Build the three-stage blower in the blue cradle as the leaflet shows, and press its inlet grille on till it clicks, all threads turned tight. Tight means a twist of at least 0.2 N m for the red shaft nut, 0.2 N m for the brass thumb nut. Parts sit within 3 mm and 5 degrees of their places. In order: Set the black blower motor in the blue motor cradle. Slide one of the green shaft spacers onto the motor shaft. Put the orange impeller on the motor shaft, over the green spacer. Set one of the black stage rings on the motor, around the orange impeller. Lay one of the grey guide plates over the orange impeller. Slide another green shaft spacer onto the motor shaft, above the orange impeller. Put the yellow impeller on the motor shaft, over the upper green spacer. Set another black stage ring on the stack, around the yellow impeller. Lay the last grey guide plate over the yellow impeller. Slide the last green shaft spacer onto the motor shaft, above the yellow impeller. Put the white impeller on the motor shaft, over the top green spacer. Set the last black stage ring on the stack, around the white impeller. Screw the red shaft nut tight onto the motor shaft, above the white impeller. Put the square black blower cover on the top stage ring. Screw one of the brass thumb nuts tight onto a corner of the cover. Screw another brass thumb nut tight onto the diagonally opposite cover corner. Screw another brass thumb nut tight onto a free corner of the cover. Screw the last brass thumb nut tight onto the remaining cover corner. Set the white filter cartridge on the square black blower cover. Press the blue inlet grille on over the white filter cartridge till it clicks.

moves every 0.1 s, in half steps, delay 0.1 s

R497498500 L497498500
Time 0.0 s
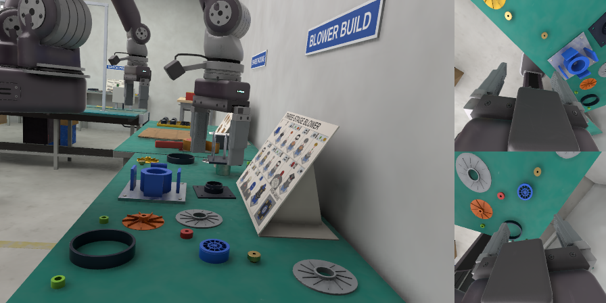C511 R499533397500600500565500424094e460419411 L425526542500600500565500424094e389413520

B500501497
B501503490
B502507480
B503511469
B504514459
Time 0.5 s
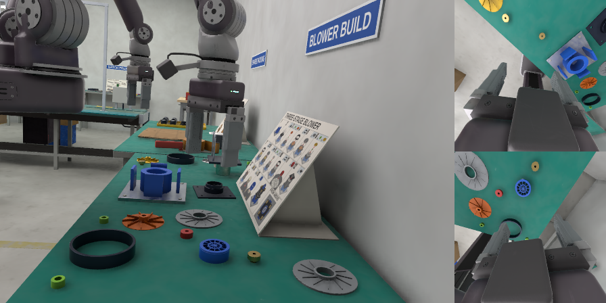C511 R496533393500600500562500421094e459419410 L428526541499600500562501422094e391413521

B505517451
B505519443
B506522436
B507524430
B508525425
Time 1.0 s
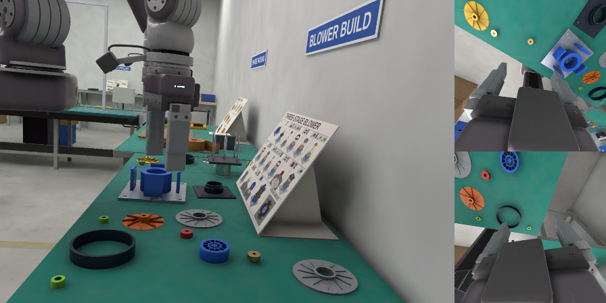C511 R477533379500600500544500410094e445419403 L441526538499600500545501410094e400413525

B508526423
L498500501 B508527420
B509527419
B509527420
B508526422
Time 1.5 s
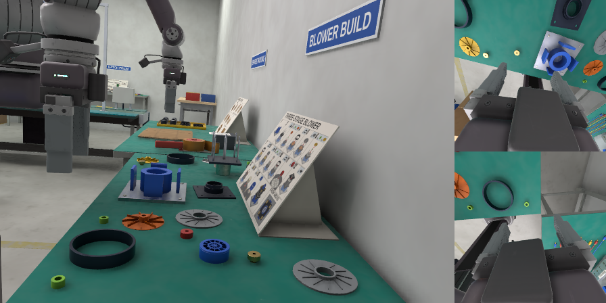C511 R445533366501600500516500401094e422419398 L458526528499600500516501401094e414413528

B507525427
B507523432
B506521439
B505518445
B504515454
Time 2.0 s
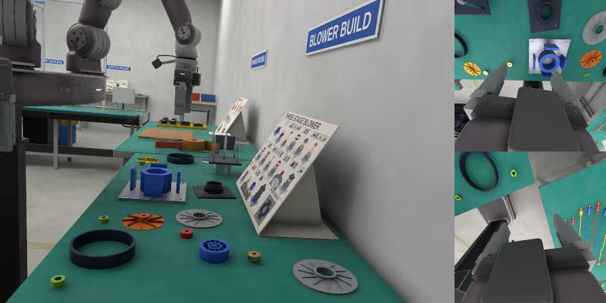C511 R416533362501600500490500400094e401419399 L469526516500600501491500400094e428413527

R498498501 B504513462
B503510472
B501506483
B500502493
hold
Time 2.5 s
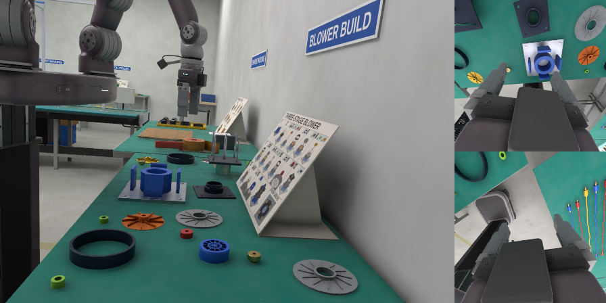C511 R404533363500600500479500402094e391419402 L474526510499600500480500402094e435413525

hold
hold
hold
hold
hold
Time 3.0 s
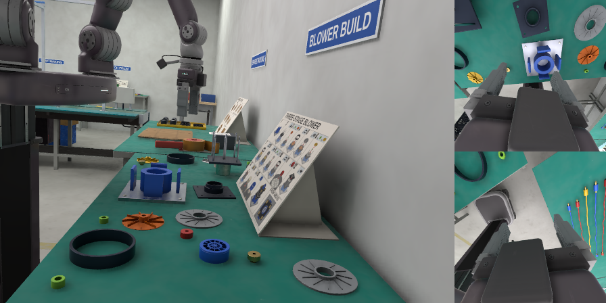C511 R404533363500600500479500402094e391419402 L473526510500600501480500402094e435413525

hold
R509508524500498500460 L510504523500496500460
R521518549500494500460 L522508547500494500460
R533526574500492500460 L535514570499490498460
R538534590500490500474 L543516583499488498480
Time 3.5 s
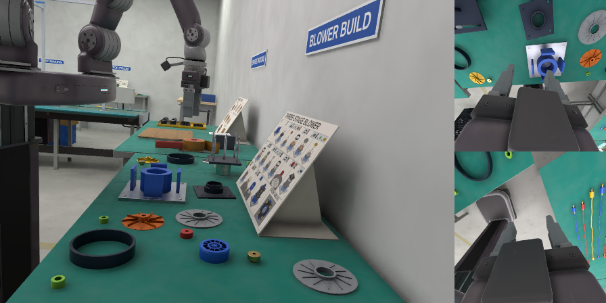C511 R407536369500600500482500402054e393419403 L476527516499600500483500401054e437413527

R542538595500488500500 L546518591500488500500
R542538595500488500500 L548518590502486499500
R543538596502488499500 L548518592502486499500
R542538595500488497500 L548518592502486499500
R540538596500490497500 L548518592502486499500
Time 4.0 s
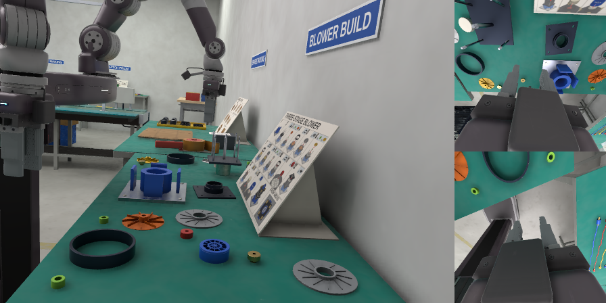C511 R419547394499600500492500400038e405422410 L489533539499600499495499400044e446419539

R541540597502490499500 L548518592503486498500
R542540595502488499500e553536555 L545518589503488498500e517516525
R542540595502488499500e558536564 L544516585502488499500
R542538592499488498500e556536568 L535514570499490498500e518522526
R540534586500490500500 L526510549500492497500
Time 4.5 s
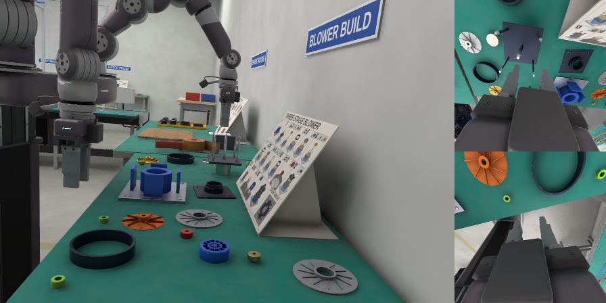C511 R431558420500600500503500400038e422431422 L502538562499600499507499400044e455428552

R535526567500492500500 L513504526
R527516547502494499500
R517506525 L497496500
R507500505502498499500
hold
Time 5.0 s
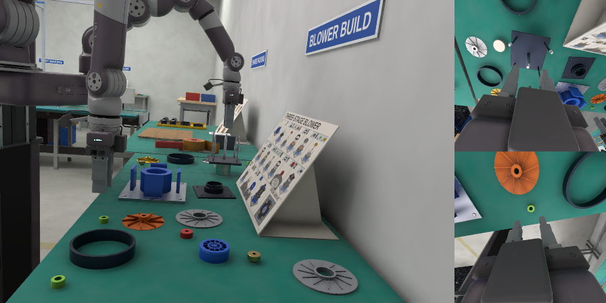C511 R438564434499600500508500400038e431437436 L504539567500600499510499400044e457431556

R502498499
hold
hold
hold
R498498497 L496496498
L496496498
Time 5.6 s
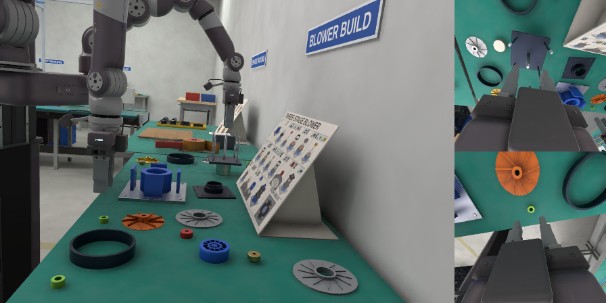C511 R438564434499600500509500400038e430437436 L505539567500600500510500400044e457431556

R497498500
R497498500
hold
hold
L494516505
L492534509
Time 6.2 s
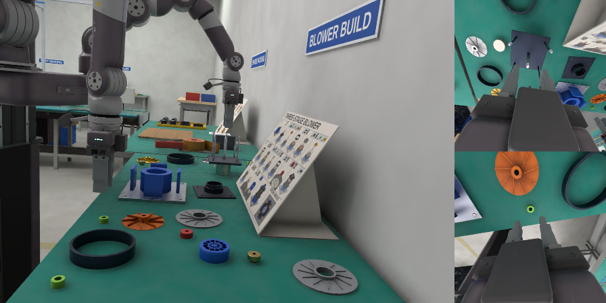C511 R438564433500600500509500400038e430437436 L504539567500600500510500400044e457431556

L495544507
L497544502
L497546500
L497546500
L499542498
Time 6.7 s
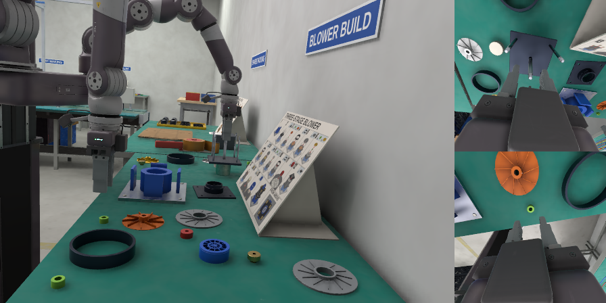C511 R438564433499600500509500400038e430437436 L503552568500600499510499400044e461438558

L499536498
L497524500
L497510500
L497502500
hold
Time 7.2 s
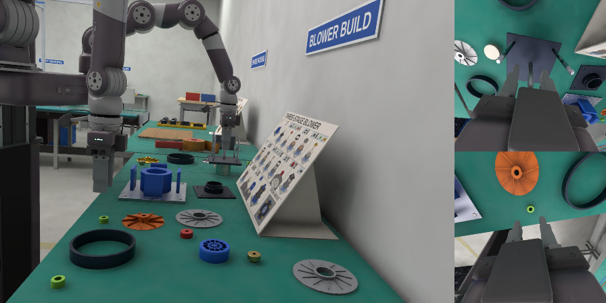C511 R438564433499600500509500400038e430437436 L503559568500600500510500400044e464445558

L499498498501500502460
L499498498501500502460
L497498500500500500467
L497498500
hold
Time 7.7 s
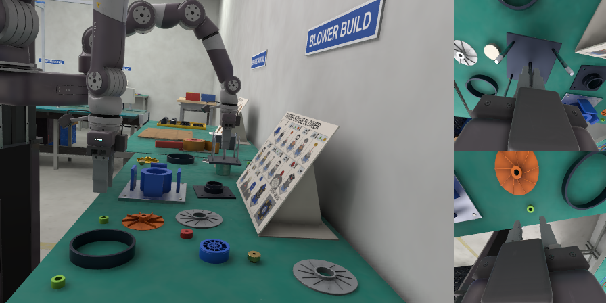C511 R438564433499600500509500400038e430437436 L503559568500600500510500400010e464445558

hold
L493476495
L487456487
L475448469
L456452448
L444456432
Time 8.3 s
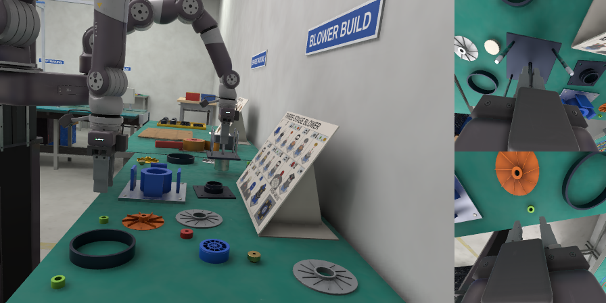C511 R438564434499600500509500400038e430437436 L501554565500600500510500400010e461439556

L439462423
L437466420
L436468423
L435468421
L434466420
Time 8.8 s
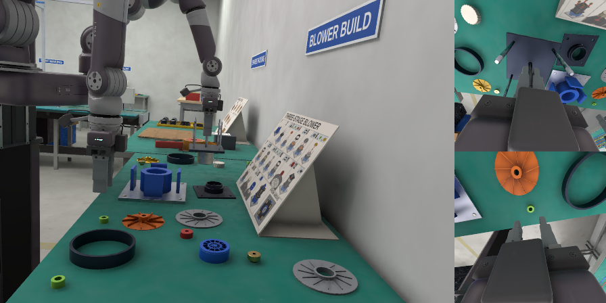C511 R438564433499600500509500400038e430437436 L485545546500600500510500400010e452425544

L435466421
L436470423
L435474421500502500500
L435476421
L435480421
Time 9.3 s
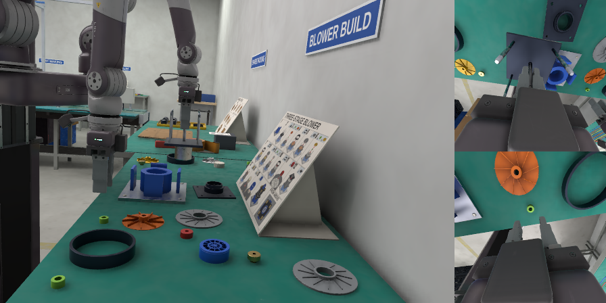C511 R438564433499600500509500400038e430437436 L468538525500600500510500400010e440416530

L439484426
L450488440
L465492456
L481494479498500501500
L493494495
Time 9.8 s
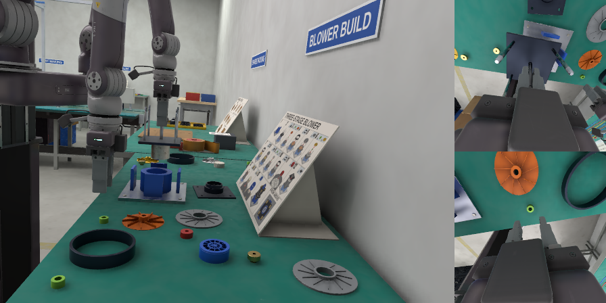C511 R438564433499600500509500400038e430437436 L454536507500600500509500400010e431413520

hold
hold
hold
hold
R500520500 L500496484
R503542500 L504500466
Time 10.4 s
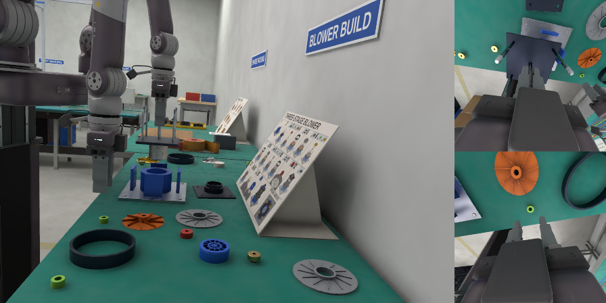C511 R438564433499600500509500400038e430437436 L453536506500600500509500400010e430413520

R503556498 L505500455
R503558498 L504500451500502500500
R502550499 L504504463
R498538501 L502510480
R498522501499500498500e481526505 L498514494499500498500e507506492
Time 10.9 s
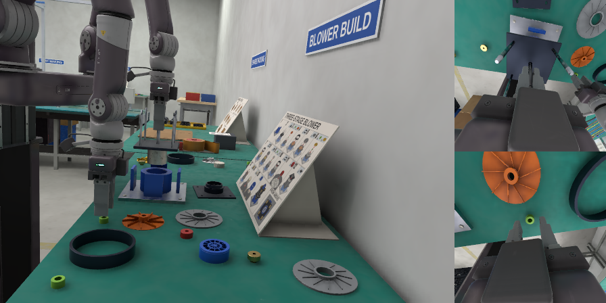C511 R439578433499600500509500400038e434451435 L455538496499600500508501400010e431416513

R498510501499500498462 L497520500
Re490504503 L497526502
R498500501 L498534501
Re492502503 L500542500
Re490502503 L500548500
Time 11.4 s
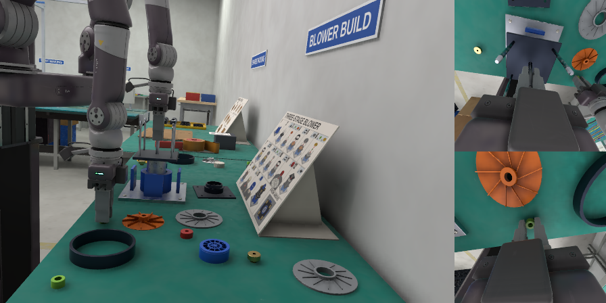C511 R439582433500600500508500400019e433455435 L455546495500600500508500400010e436422509

L498536501
Re493502501 L497520502
L498506501
hold
hold
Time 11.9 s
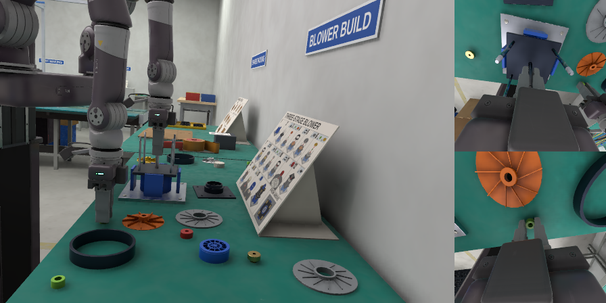C511 R439582433500600500509500400019e432455435 L455555495500600500508500400010e441430505

hold
L497500500500500500520
hold
hold
hold
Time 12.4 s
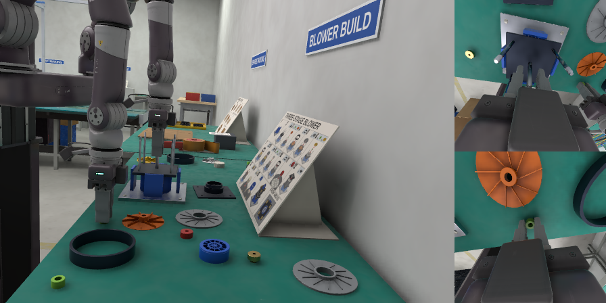C511 R439582433500600500509500400019e432455435 L455555495500600500508500400030e441430505

R498486504 L497484502
R499460508 L497460502
R504438525 L498432501
R510426551 L498412504
R511440553 L498426504
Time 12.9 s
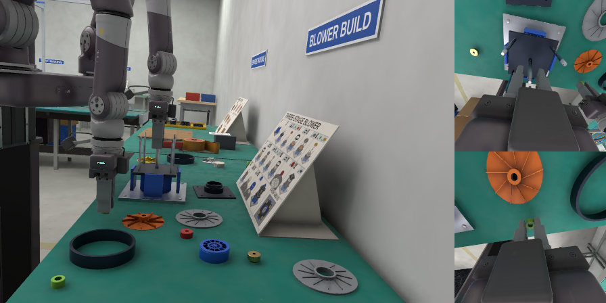C511 R440574435500600499508499400019e432447437 L455547495500600500508500400030e437423508

R505472529 L500466503500500500500
L500492500
R503498500e512498499 Le502500499
Re526496497 Le500500500
Re532496495
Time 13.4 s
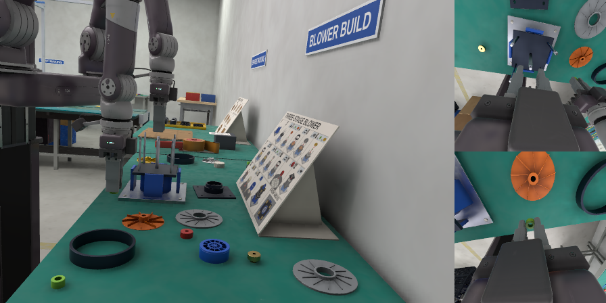C511 R442567442500600500509500400019e435440443 L455538495500600500508500400030e431417513

Re530498496 Le498500501
hold
R498498501
hold
hold
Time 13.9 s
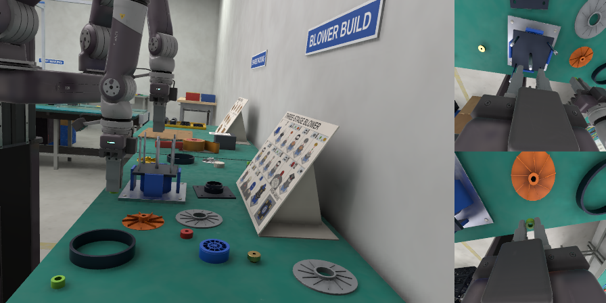C511 R442566442500600500509500400019e440439443 L455538495500600500508500400030e431417513

R499490508 L501494504500500500510
R509464537 L516484518500502500500
R515438564 L533478532500504500500
R515428577 L553492550500506500500
R516428579 L568508563500508500500
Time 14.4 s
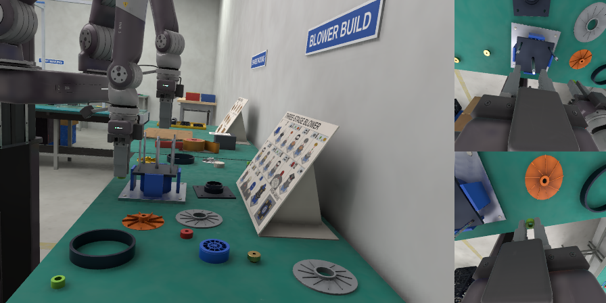C511 R444558451500600500508500400019e437432450 L460535500500600500506500400040e432415516

R521426578 L577518569502508499500
R522426579 L580524572502508499500
R520436586500498500500 L579526570500508497500
R522446592 L579524570500510497500
R523458597 L577524572503510498500
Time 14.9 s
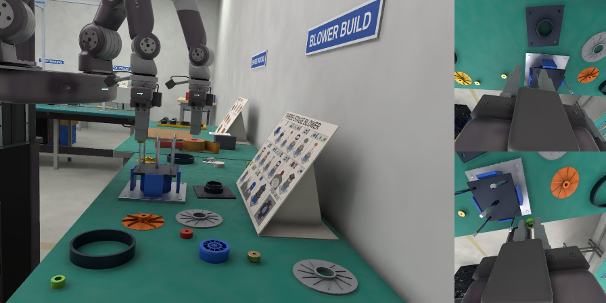C511 R450539473501600499510499400019e425418465 L481541518499600499498499400040e446422526

R523470597 L575524569503508498500
R518484580 L561520554502506499500
R512492560 L544514539502504499500
R504496530 L523506520
L507500505502502496500
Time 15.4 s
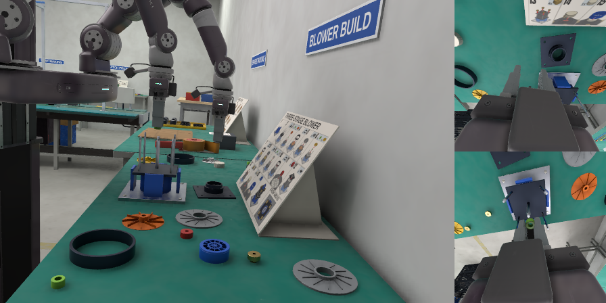C511 R455534495500600499510499400019e422418475 L498547533499600499492499400040e457432535

hold
R498498497
R500500500
R503512498
R505524496
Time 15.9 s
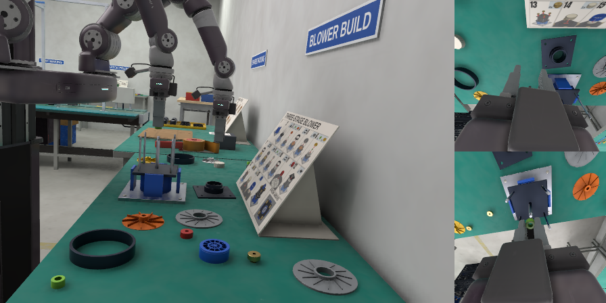C511 R455534495500600500510500400019e422418476 L498547533500600500492500400040e457432536

R500528497503500500500
R499526498
R497526500
R497530500
R497546500
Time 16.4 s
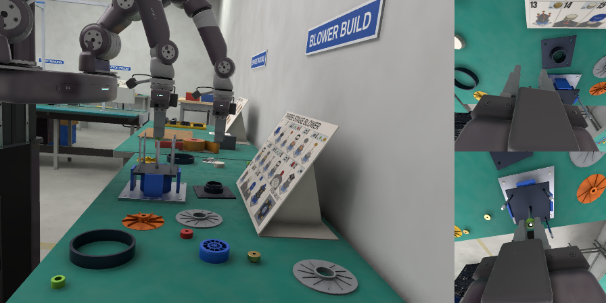C511 R456542495499600501510501400019e426423478 L498547533500600500492500400040e457432536

R499562498
R499570498
R497566500
R497548500
R496530498
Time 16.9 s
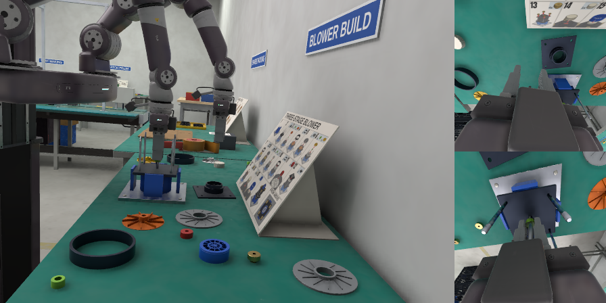C511 R456559495499600500510500400019e433436482 L498547533500600500492500400040e457432536

R498514497
hold
hold
R497498500500500500513
hold
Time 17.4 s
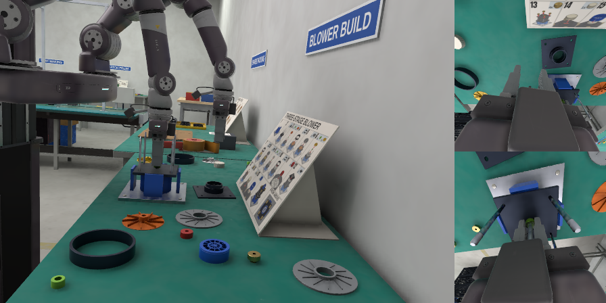C511 R456562494500600501510501400023e435439483 L498547533500600500492500400040e457432536

hold
hold
R499494498
R499472498
R499446498
R499420498499500498500
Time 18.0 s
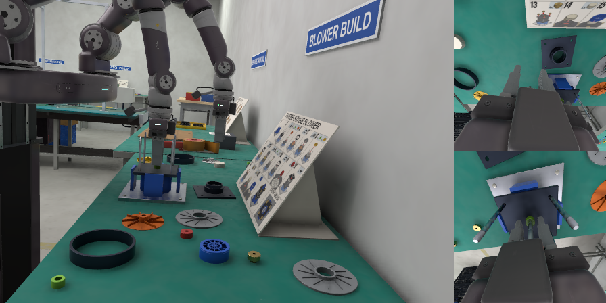C511 R456560494500600501510501400032e434437482 L498547533500600500492500400040e457432536

R498404497 L496498495
R495406494498500501500 L489500476
R497418487498502501490 L480506452500502500500
R493448465498504501500 L470510427500504500500
R490476442498504501500 L464514409500506500500
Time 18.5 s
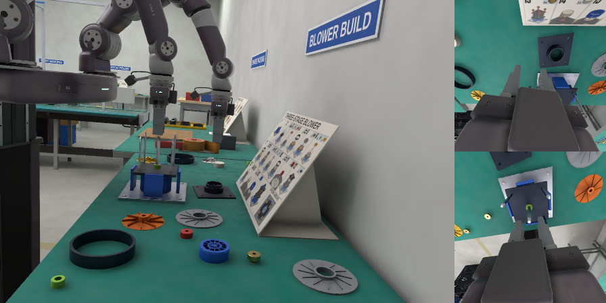C511 R456537493500600500509500400024e424420476 L496547528500600500491500400040e457432533

R485500417500506500500 L459514403500506500500
R483514401500510500500 L459516403500506500500
R479520396498510501500 L459516403497506500500
R481522398498510501500 L459516403497506500500
R481524398500510500500 L459518403498506501500
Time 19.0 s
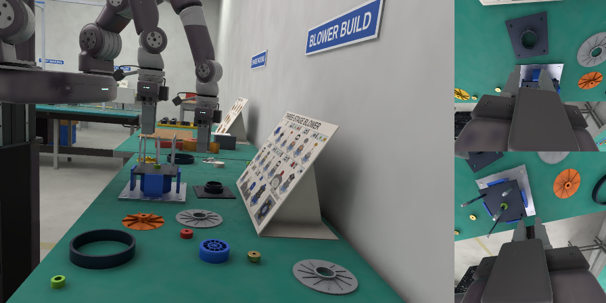C511 R452537471500600500503500400022e424416463 L486552503500600501486501401040e453434516

R479524396498510501500 L459518403498506501500
R481524395497510500500 L460516401497506500500
R482524397497510500500 L459516403497506500500
R482522400497510500500 L459518403498506501500
R482524397497510500500 L460518404498506501500
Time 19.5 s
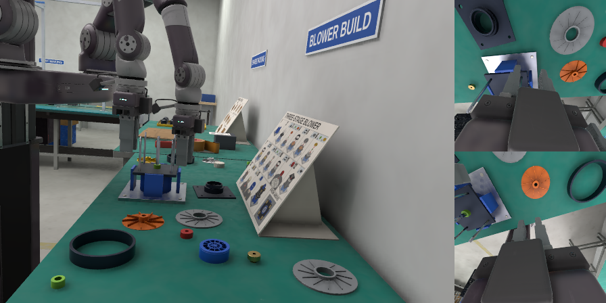C511 R448544443500600501493501400022e428419445 L475557477500600501481501402040e447440499

R482524397497510500500 L460516404497506500500
R483522398500510500500 L460516404497506500500
R482522397500510500500 L460516404497506500500
R484524396497510500500 L461516409497506500500
R483524398497510500500 L469512428
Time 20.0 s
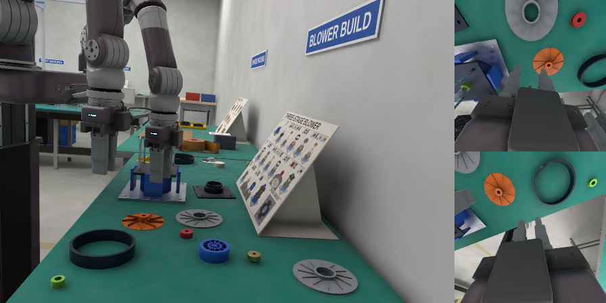C511 R443551415500600502484502401022e427425423 L465562451500600501475501403040e438449484

R483522404497508500500 L477508449498504501500
R486516424496506501500 L490502475
R491512446496506501500
R495504474497504500500
R498500491
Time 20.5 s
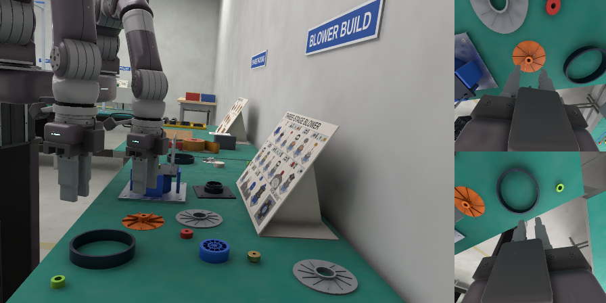C511 R439556393500600501477501403022e423432407 L460565439500600501473501404040e435455478

L498498501
hold
hold
hold
R498498504 L498498504
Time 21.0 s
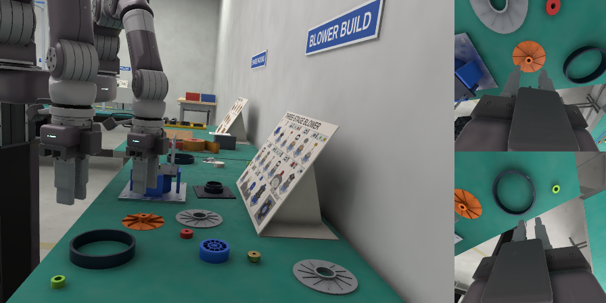C511 R439556391500600500477500403022e423432406 L460565439500600500473500404040e435455478

R499496506 L499498506
hold
hold
hold
L498520504
L497542505
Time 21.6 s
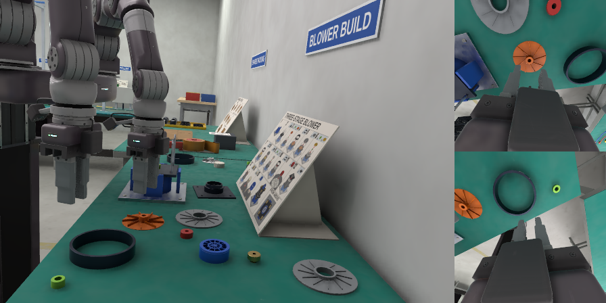C511 R439556392500600500477500403022e423432407 L460565439500600500473500404040e435455478

L497554505
L498556504
L498550504
L498538504
L500524503
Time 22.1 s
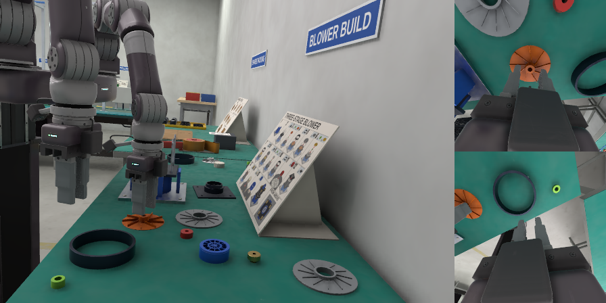C511 R439556392500600500477500403022e423432407 L460578440500600501473501404040e436466476

L498512501
L498502501
hold
hold
L498498501499500498460
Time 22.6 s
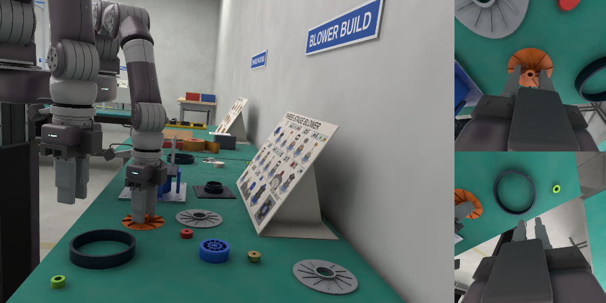C511 R439556392500600500477500403022e423432407 L460582440500600500473500404040e436469476

hold
L500498503500500500500
hold
hold
hold
L497472505
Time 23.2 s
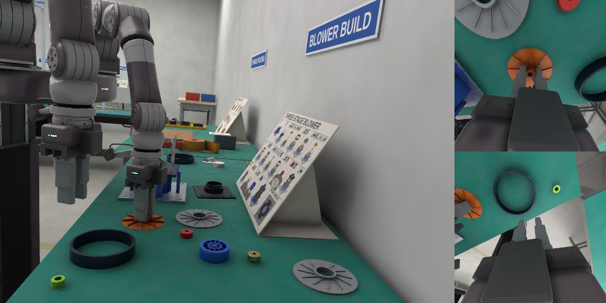C511 R439556392500600500477500403022e423432407 L460582440500600500473500404020e436469476

L497446512
L495424529
L494410548
L495404558
L493406562
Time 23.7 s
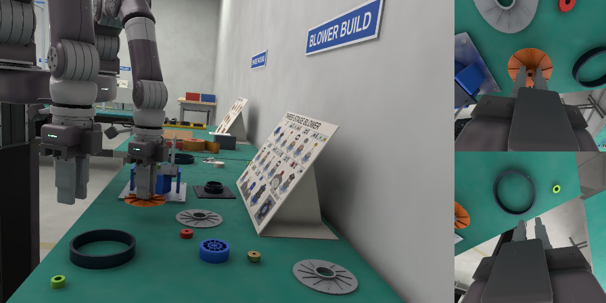C511 R439556392500600500477500403022e423432407 L460567445501600499473499404020e436453480

L491406563
L491408563
L494410566
L493418575
L491436589
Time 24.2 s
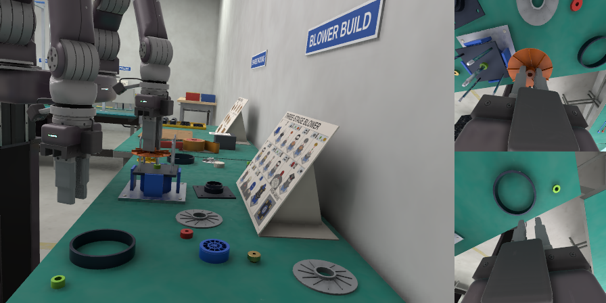C511 R439556392500600500477500403022e423432407 L458543461501600499473499404020e432429494

L490456600
L489476606
L491492604
L491502586
L493504562
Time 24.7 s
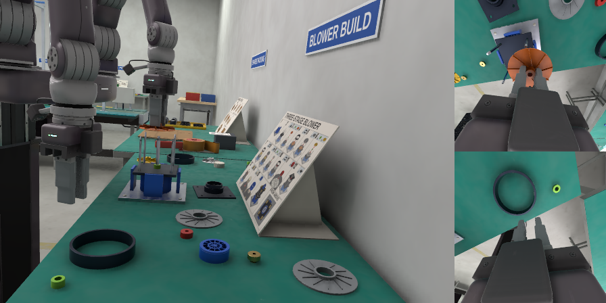C511 R439556392500600500477500403022e423432407 L456533487500600499473499404020e428416511

L496502534
L497500512
hold
hold
R508502517 L498506504
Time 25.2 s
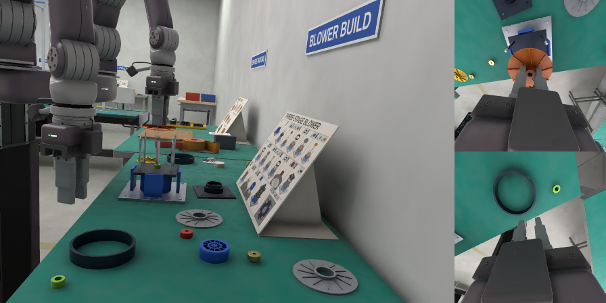C511 R439556392500600500477500403022e423432407 L455533495500600500473500404020e428414515

R522506534 L498514504
R535510551 L498518504
R543512561 L501516504
R544512565 L498518504
R542510563 L497522502
